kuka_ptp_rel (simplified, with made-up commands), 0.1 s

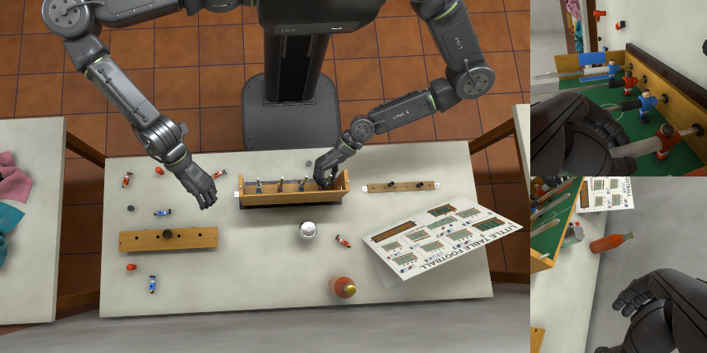R joints 103 82 -124 121 66 -28 -18, 474 -303 967, 37 -21 -91, 50 86 1, 42, tips 13 13 104, 18 67 105, 3 69 105, -10 67 103, -23 69 92. L joints 35 42 -92 106 -28 -29 17, 419 50 768, 75 1 -66, 0 100 1, 11, tips 12 -26 104, 17 -51 105, 4 -49 106, -11 -43 102, -24 -44 92. Torso joints 772. Base. Camera 649 -140 1946, -21 1 -98, 5 100 0

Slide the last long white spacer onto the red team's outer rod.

R: PTP_REL {A1 -2.08, A2 -0.45, A3 -0.28, A4 1.47, A5 -2.03, A6 0.18, A7 4.82}
R: GRIP(42.0)
R: SET_thumb({thumb_x 0.1, thumb_y -2.2, thumb_z 0.1})
L: PTP_REL {A1 -0.75, A2 0.86, A3 0.00, A4 2.29, A5 -0.73, A6 -1.56, A7 -0.46}
L: GRIP(16.7)
L: SET_thumb({thumb_x 0.5, thumb_y 1.9, thumb_z 0.1})
L: SET_index({index_x 0.0, index_y -2.0, index_z 0.1})
L: SET_middle({middle_x 0.0, middle_y -2.8, middle_z -0.3})
L: SET_ring({ring_x 0.0, ring_y -2.8, ring_z 0.0})
L: SET_little({little_x 0.0, little_y -2.8, little_z 0.0})
